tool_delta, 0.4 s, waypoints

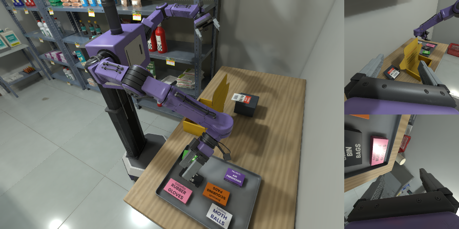R -9 579 323, -68 54 -50, 11 -59 -80, 94. L 174 325 986, 23 29 -93, -93 35 -12, 94. Base. Camera 739, -7 68 73, 99 10 0

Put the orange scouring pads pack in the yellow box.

R560485469539537521500 L500500500 B500500500
